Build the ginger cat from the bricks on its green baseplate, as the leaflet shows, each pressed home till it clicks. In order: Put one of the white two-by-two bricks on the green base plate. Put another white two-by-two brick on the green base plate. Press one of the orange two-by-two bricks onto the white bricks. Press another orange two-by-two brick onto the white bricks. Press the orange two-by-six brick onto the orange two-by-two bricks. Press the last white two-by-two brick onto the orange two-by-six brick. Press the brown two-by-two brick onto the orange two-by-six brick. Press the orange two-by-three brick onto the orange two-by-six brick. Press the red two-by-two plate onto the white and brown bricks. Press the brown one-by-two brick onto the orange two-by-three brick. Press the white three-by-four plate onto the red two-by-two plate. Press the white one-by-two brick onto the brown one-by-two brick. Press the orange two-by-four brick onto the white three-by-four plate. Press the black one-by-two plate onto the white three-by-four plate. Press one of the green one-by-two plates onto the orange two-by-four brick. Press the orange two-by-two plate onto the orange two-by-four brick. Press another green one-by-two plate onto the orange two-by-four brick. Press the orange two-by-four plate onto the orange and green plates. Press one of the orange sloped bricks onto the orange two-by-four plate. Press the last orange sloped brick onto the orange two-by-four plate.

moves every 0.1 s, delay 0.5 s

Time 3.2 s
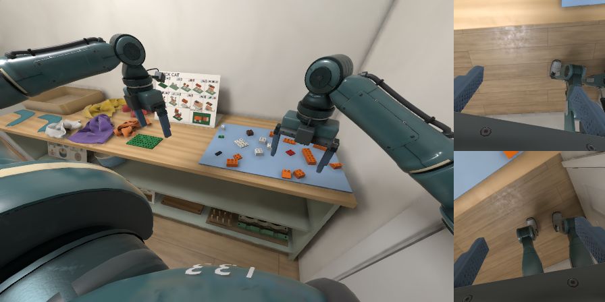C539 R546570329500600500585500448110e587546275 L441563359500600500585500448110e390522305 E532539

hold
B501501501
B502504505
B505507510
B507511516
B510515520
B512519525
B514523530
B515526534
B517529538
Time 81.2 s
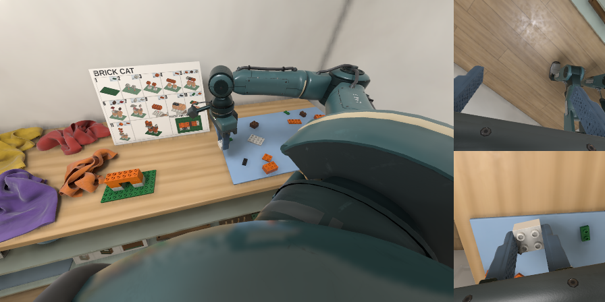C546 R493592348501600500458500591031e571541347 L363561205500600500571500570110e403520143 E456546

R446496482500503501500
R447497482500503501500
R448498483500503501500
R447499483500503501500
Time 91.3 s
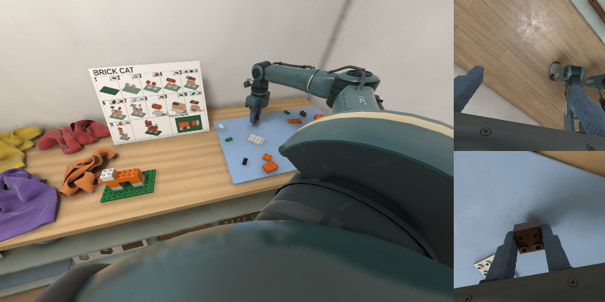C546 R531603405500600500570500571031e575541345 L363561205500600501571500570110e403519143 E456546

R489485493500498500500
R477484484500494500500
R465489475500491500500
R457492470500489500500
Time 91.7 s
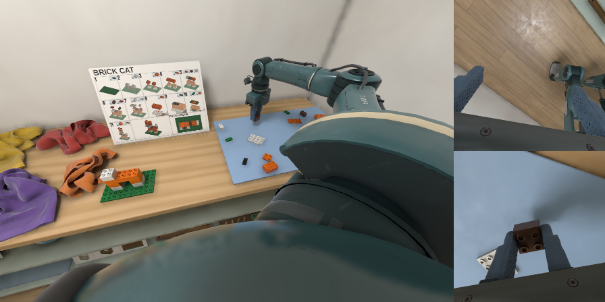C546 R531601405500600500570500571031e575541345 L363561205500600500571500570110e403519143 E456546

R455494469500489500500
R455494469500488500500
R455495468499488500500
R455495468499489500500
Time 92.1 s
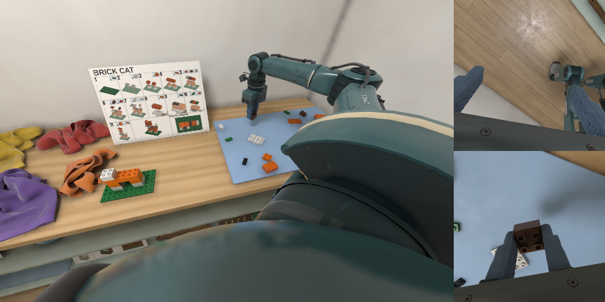C546 R524596400500600500566500575031e575540345 L363561205500600501571500570110e403519143 E456546

R455495468499489500500e475500510
R456495468500488500500e472498510
R455495468500488501500e471499509
R455495468500489501500e466499509
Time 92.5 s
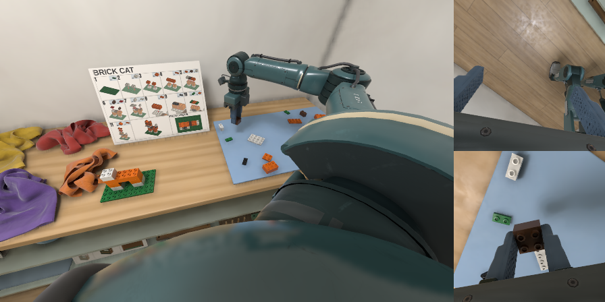C546 R506593386500600501552499585031e571541347 L363561205500600500571500570110e403519143 E456546

R454495468499489500500
R455495468500488500500
R455494468500488501500
R455495468500489501500
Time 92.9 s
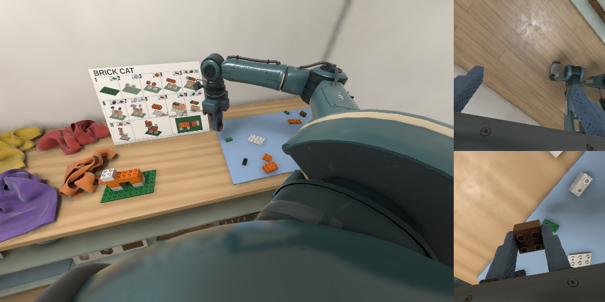C546 R487592372501600500537499593031e560541351 L363561205500600500571500570110e403519143 E456546

R455495469500489500500
R455496468500488500500
R455497468500488500500e454496493
R455498468500489500500e455495490
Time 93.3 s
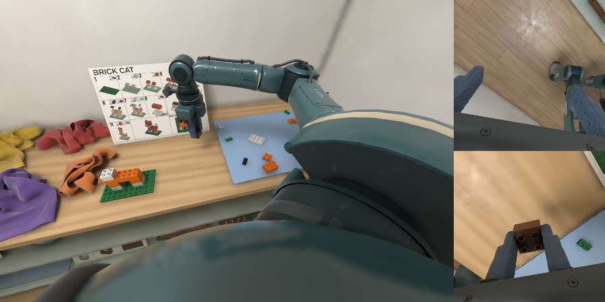C546 R468589358500600500521500598031e545541354 L363560205500600500571500570110e403519143 E456546

R456499468500489500500
R455499467500488501500
R456500469500488501500
R458504470500489501500
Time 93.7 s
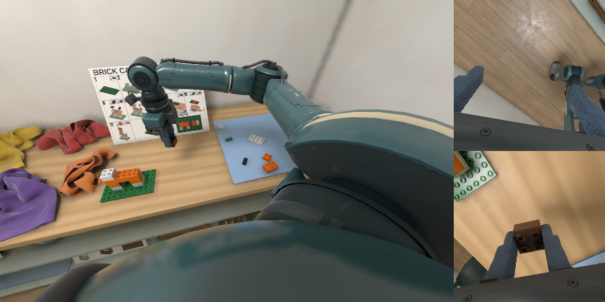C546 R449587345500600500504500600031e526541354 L363561205500600500571500570110e403519143 E456546

R463509473500491500500
R476515483500494500500
R489517493
R498512499
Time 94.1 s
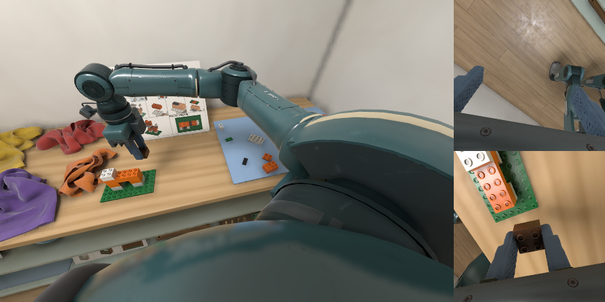C546 R430586331500600500487500599031e506540348 L363561205500600500571500570110e403519143 E456546

hold
R500500500
hold
hold
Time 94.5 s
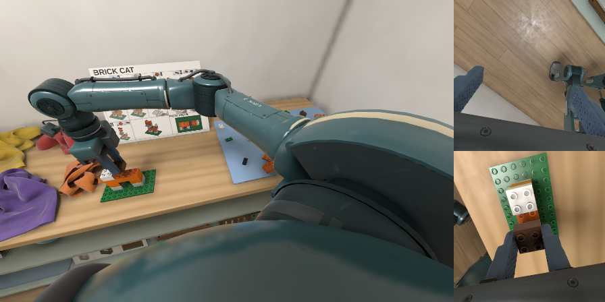C546 R417591321501600500476500597031e490541339 L363561205500600500571500570110e403519143 E456546

R498503500
R497506499e497498498
R497506499e497498498
R498503500e499500499
R498503500
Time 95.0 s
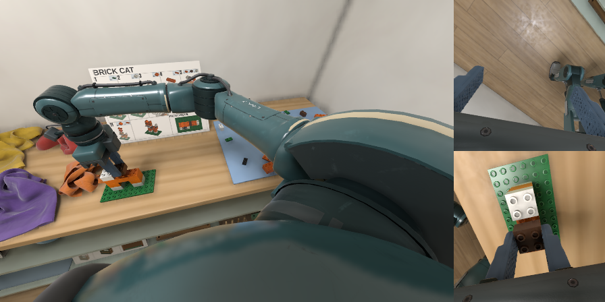C546 R417593321500600500476500597031e490543338 L363561205500600501571500570110e403519143 E456546

R498503500
R499506500
R500508500
R500510500
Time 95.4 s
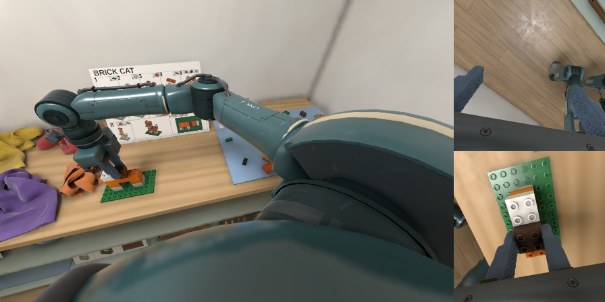C546 R416595321500600500476500597031e489543337 L363561205500600501571500570110e403519143 E456546

R500512500
hold
hold
R500505500
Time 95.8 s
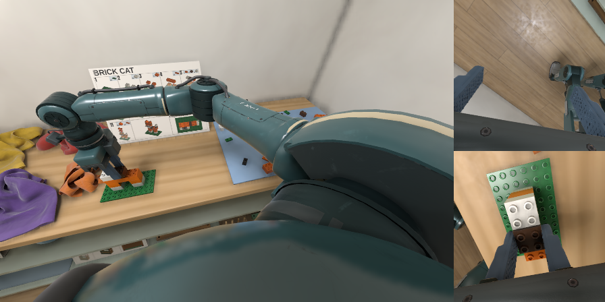C546 R415596321500600500476500597031e489543337 L363561205500600501571500570110e403519143 E456546

R500501500
R500500500
hold
hold
R501500500500500500515
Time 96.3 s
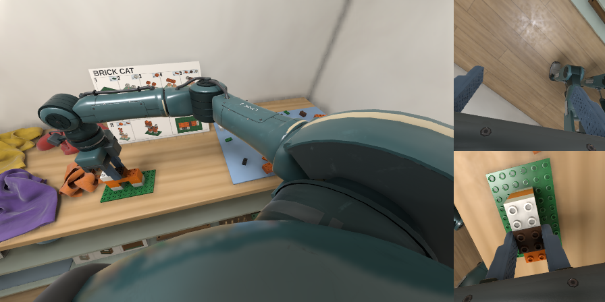C546 R415597321500600500476500597031e488544337 L363561205500600501571500570110e403519143 E456546

R501500500500500500510
hold
hold
hold
hold
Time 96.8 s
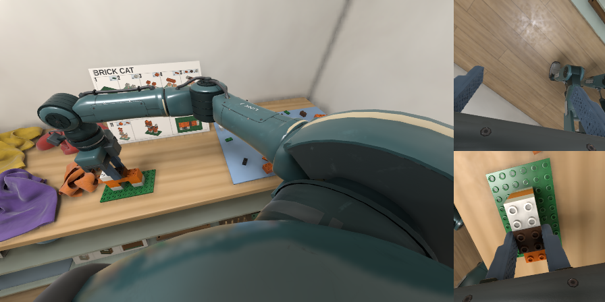C546 R415597321500600500476500597031e489544337 L363561205500600501571500570110e403519143 E456546

R500491500
R502481500500499500505
R515477502
R531480504500499500500
R544488506500498500500
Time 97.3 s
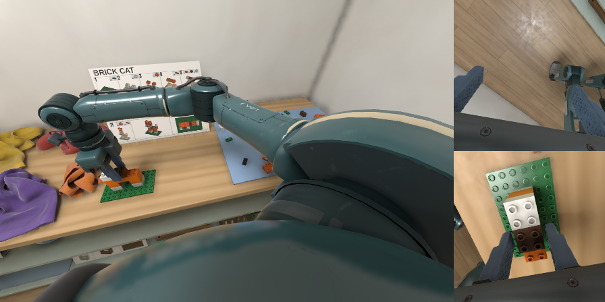C546 R416597321500600500476500597041e489544337 L363561205500600501571500570110e403519143 E456546

R551496507500497500500e544499524
R554501507499497499500e548499522
R554501507499497499500
R554502506
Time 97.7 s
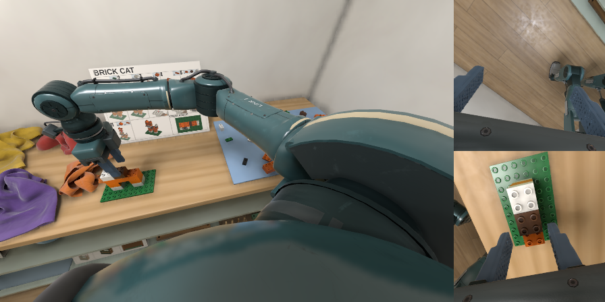C546 R420590322500600500475500597046e491541339 L363561205500600501571500570110e403519143 E456546

R554503506500498499500
R555505507500497499500
R555506507499497499500
R554507507499497499500
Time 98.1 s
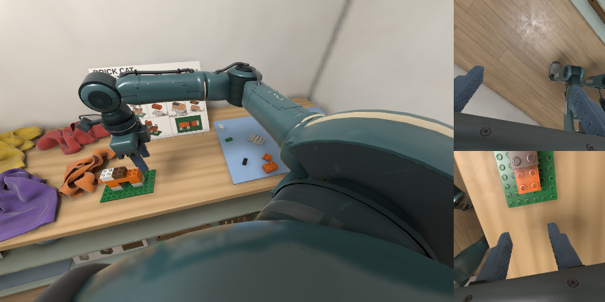C546 R441588325500600500471500596046e509540349 L363561205500600501571500570110e403519143 E456546

R554508506500497500500
R554508507500497500500
R554507507500497499500
R553507507500497499500
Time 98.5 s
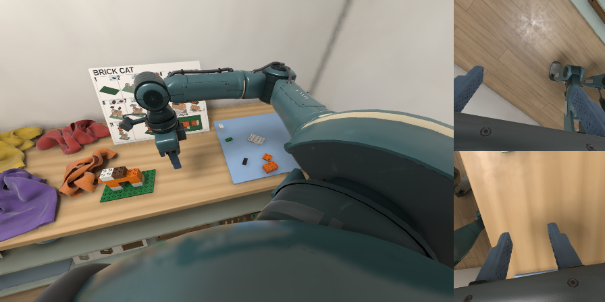C546 R464589328500600501467499595046e531542354 L363561205500600501571500570110e403519143 E456546

R553507506500497499500
R555507507499498499500
R554507507499498499500
R554507507500497500500
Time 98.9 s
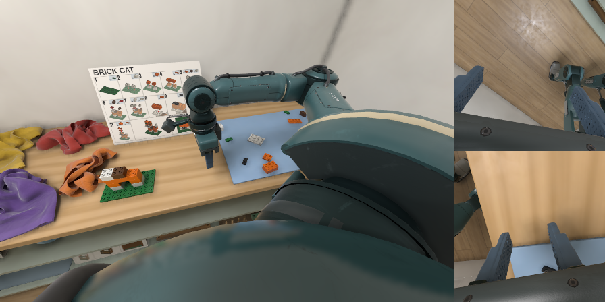C546 R487592331499600500463499593046e556542352 L363561205500600501571500570110e403519143 E456546

R553508506500497500500
R549510506500498499500
R542513505500498499500e525490461
R530516504e517495472
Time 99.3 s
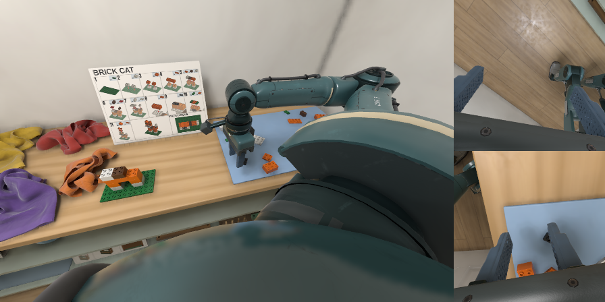C546 R510595334500600500460500592046e582540341 L363561205500600501571500570110e403519143 E456546

R517515503
R507510501
hold
hold
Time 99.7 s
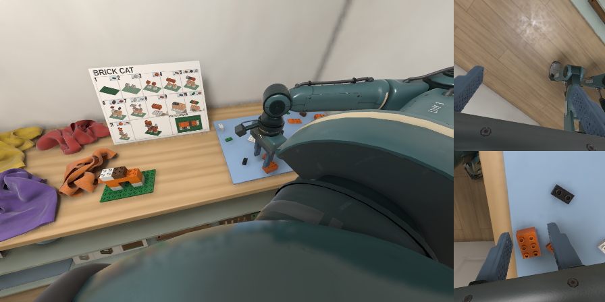C546 R531599337500600500456500590046e601533321 L363561205500600501571500570110e403519143 E456546

R500500500
R500501500
R500506500
R500511500
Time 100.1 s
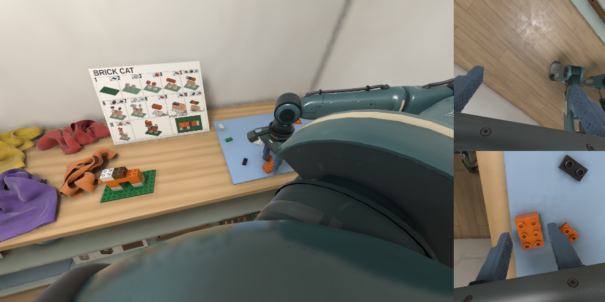C546 R537604338500600500456500590046e606532313 L363561205500600501571500570110e403519143 E456546

R499513500
R499512500
R500509500
R500507500
hold
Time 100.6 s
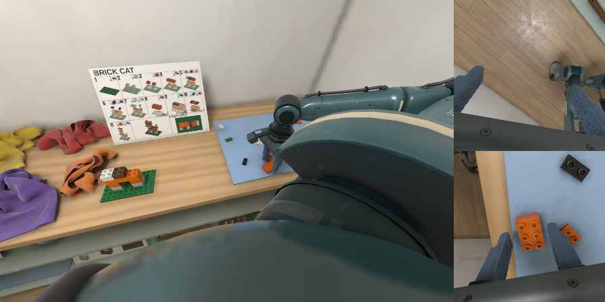C546 R537606338500600500456500590046e606532314 L363561205500600501571500570110e403519143 E456546

hold
hold
R500500500500500500460
R500500500500500500460
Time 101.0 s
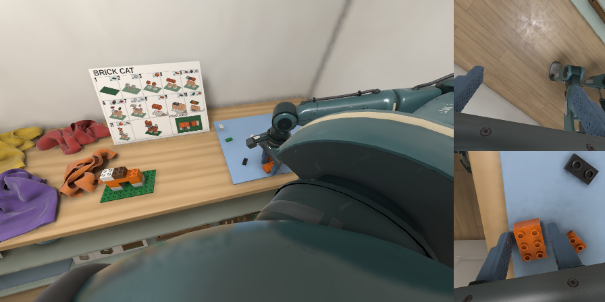C546 R537611338500600500456500590046e605532316 L363561205500600501571500570110e403519143 E456546

R500500500500500500460
R500500500500500500467
hold
hold
hold
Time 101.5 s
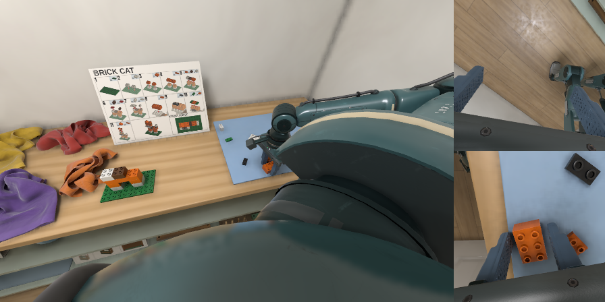C546 R537611338500600500456500590042e604532316 L363561205500600501571500570110e403519143 E456546

hold
R500490500
R500481500
R500477500
R500480500
R500488500
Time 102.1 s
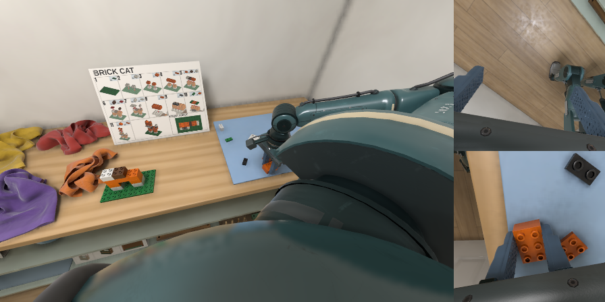C546 R537611338500600500456500590031e604532316 L363561205500600501571500570110e403519143 E456546

hold
R500499500
hold
R499499500
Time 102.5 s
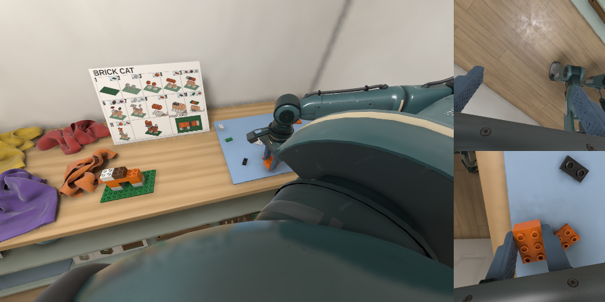C546 R537604338500600500456500590031e606531314 L363561205500600501571500570110e403519143 E456546

R495492499500501500500
R488485499
R474484498500502500500
R460487495500502500500
R451491494500502500500
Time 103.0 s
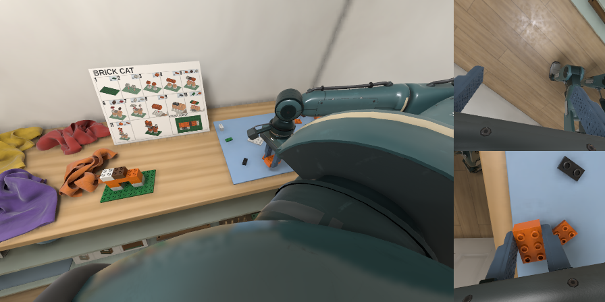C546 R537602338500600500456500590031e606531313 L363561205500600501571500570110e403519143 E456546

R448493494500503500500
R447493494500503501500
R447493494500503501500e446510541
R446493494500503501500e442506536
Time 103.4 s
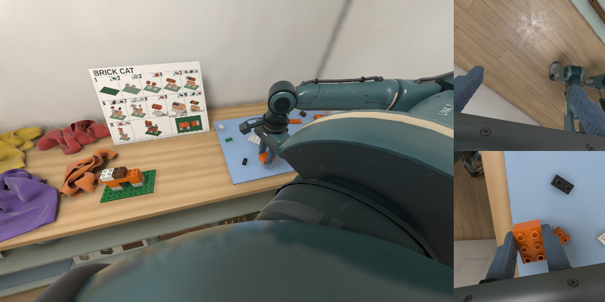C546 R529596337500600500458500591031e603533318 L363561205500600501571500570110e403519143 E456546

R446493494500503500500
R447494493500502500500
R448494493500502501500
R447493494500503501500
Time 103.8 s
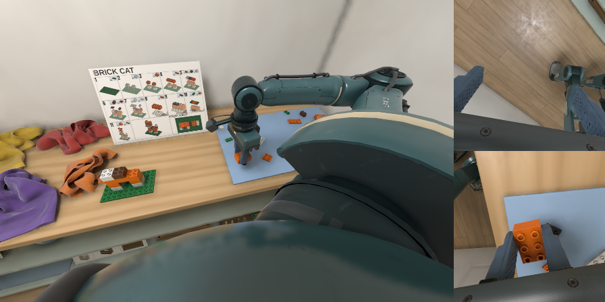C546 R507593334500600500461500592031e585539338 L363561205500600500571500570110e403519143 E456546

R446493494500503501500
R447495494500503500500
R447496494
R447498494500502501500
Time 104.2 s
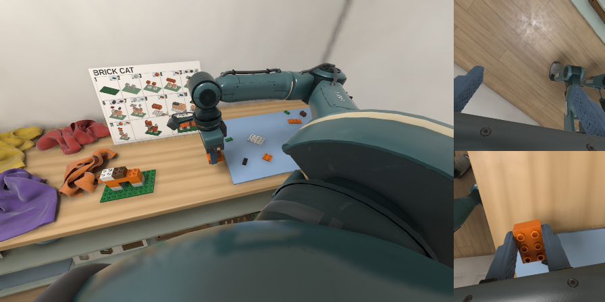C546 R485590331501600500465500594031e560541351 L363561205500600500571500570110e403519143 E456546

R446499494501503501500
R447500494501503501500e450496487
R448500494500503501500e452495484
R451504495500503501500e456498482
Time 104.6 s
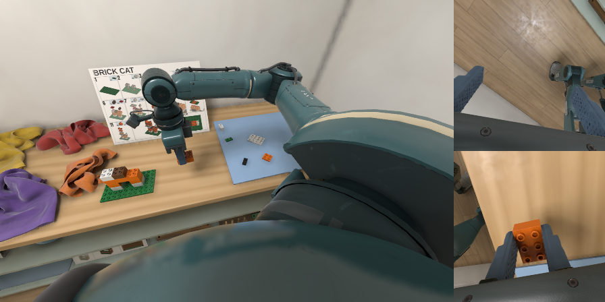C546 R463587328501600500469501595031e535542354 L363561205500600500571500570110e403519143 E456546

R457510496e463502482
R473515498501501501500
R489517500
R498512501
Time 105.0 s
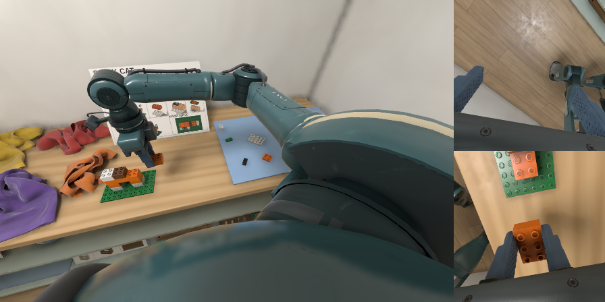C546 R440587325501600500473500596031e512542350 L363561205500600500571500570110e403520143 E456546

R500505501
hold
hold
hold
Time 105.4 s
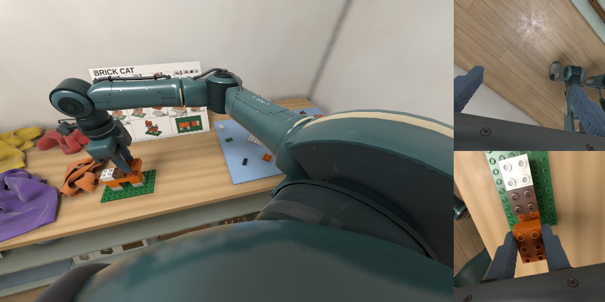C546 R425591323501600500476500597031e497542343 L363561205500600501571500570110e403520143 E456546

R499503499
R497506499
R497506499
R498504500
R499503500
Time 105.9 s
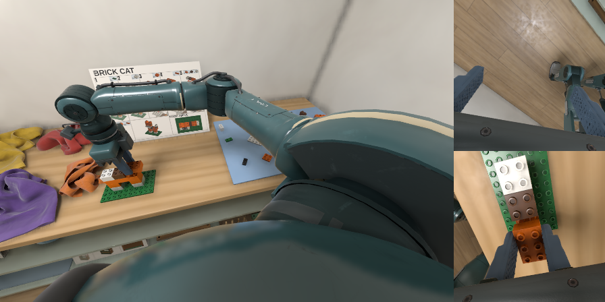C546 R425594323500600500476500597031e497544343 L363561205500600500571500570110e403520143 E456546

R499503500
R499505500
R500508500
R500510500
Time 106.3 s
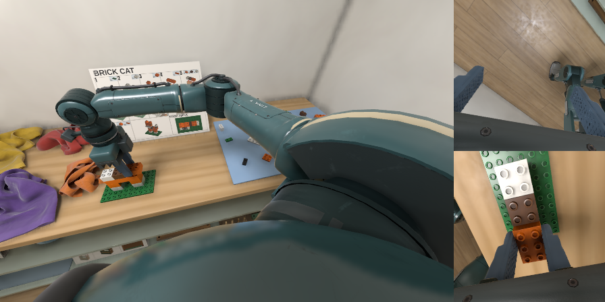C546 R424596323500600500476500597031e496544342 L363561205500600501571500570110e403520143 E456546

R500512500
hold
R500509500
R500505500
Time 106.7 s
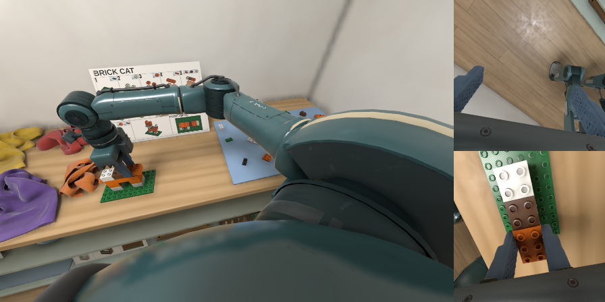C546 R423597323500600500476500597031e496545342 L363561205500600501571500570110e403520143 E456546

R500502500
R500501500
hold
hold
R500501500500500500515
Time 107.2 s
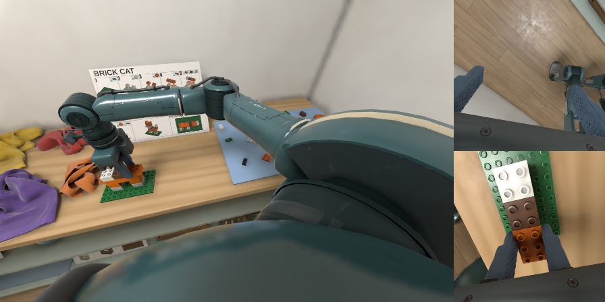C546 R423598323500600500476500597031e495546342 L363561205500600501571500570110e403520143 E456546

R500501500500500500510
hold
hold
hold
hold
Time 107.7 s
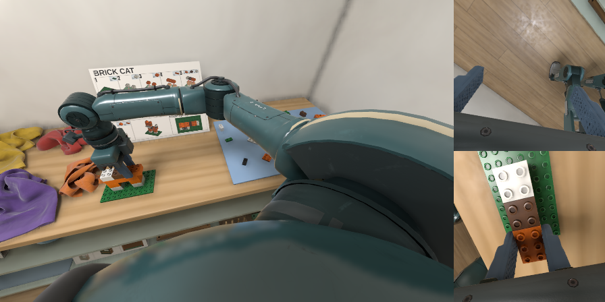C546 R423597323500600500476500597031e496546342 L363561205500600501571500570110e403520143 E456546

R500489500
R503479502500501500505
R516476507500502500500
R532481513500504500500e530491517
R544489518500506500500e544495521
R551495520500507500500e550498520
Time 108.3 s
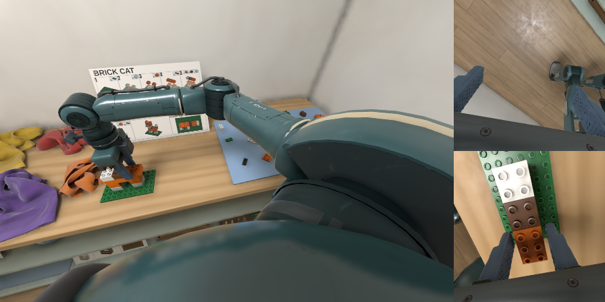C546 R423597323500600500476500597041e496546342 L363561205500600500571500570110e403520143 E456546

R554500521499508499500e554500517
R554501521499508499500
R553502521500507500500
R554503521500507500500
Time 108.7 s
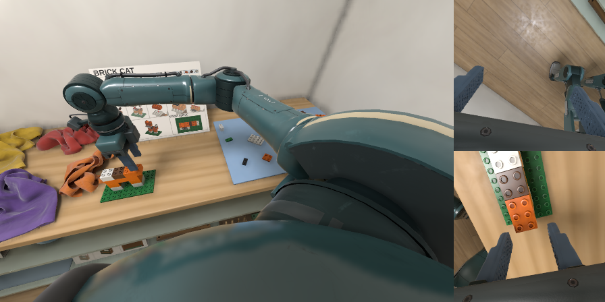C546 R432588327500600501480499598046e502542346 L363561205500600501571500570110e403519143 E456546

R554504521499507499500
R554504521499507499500
R553504521500507499500
R552505521500507499500
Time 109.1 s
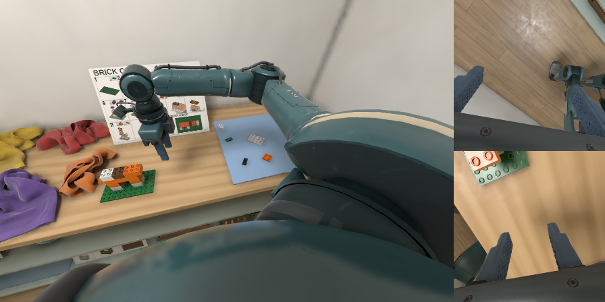C546 R455588336500600500491500600046e524541353 L363561205500600501571500570110e403520143 E456546

R553505521500507499500
R553504521500507500500
R554505521500507500500
R553505521500507500500
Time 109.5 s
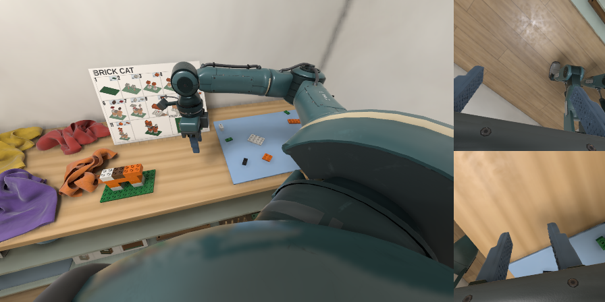C546 R477589345499600500501500600046e549542354 L363561205500600501571500570110e403520143 E456546

R553504521500507499500
R553504521500508499500
R554505521500508499500
R553504521500507500500
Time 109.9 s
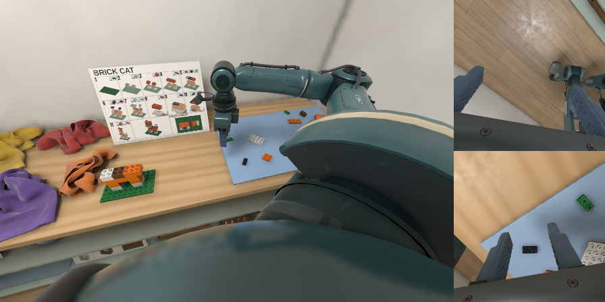C546 R500591354499600500512500599046e572541347 L363561205500600501571500570110e403520143 E456546

R553504521500507500500e523494475
R553504521500507500500e519498477
R552505521501507500500e515497479
R553505521501507499500
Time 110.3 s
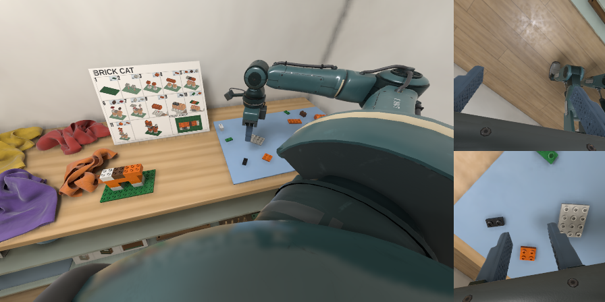C546 R522593364500600500522500597046e589538335 L363561205500600501571500570110e403520143 E456546

R553504520500507499500
R552504520500507499500
R554505521500507499500
R553505521500507500500
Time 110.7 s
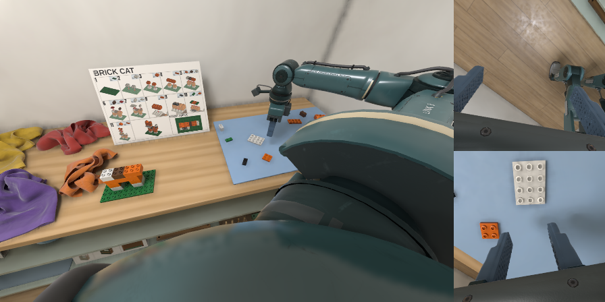C546 R544595373499600500532501595046e599535324 L363561205500600501571500570110e403520143 E456546

R548507519500507500500
R543511516501506499500e499505503
R531515512501504499500
R518516507
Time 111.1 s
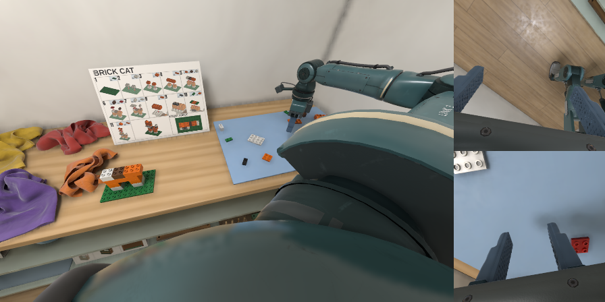C546 R567597382500600500542500591046e603533318 L363561205500600501571500570110e403520143 E456546

R507510503500501500500
hold
hold
R499500500
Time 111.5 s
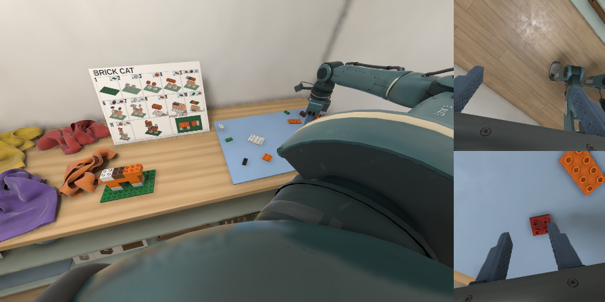C546 R587601390500600500550500586046e604534318 L363561205500600501571500570110e403520143 E456546

R500501500
R500507500
R500513499
R499516499
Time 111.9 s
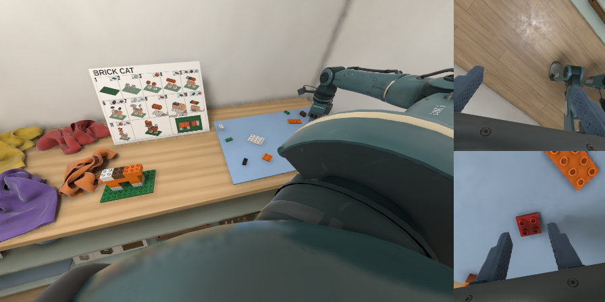C546 R590604391500600500551500586046e603535319 L363561205500600501571500570110e403520143 E456546

R500515500
R500512500
R500508500
R500504500
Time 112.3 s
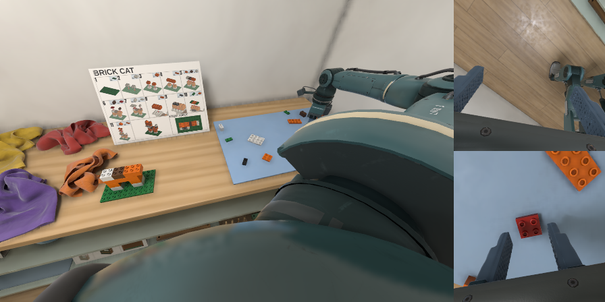C546 R589606391500600500551500586046e603535319 L363561205500600501571500570110e403520143 E456546

hold
hold
R500500500500500500460
R500500500500500500460
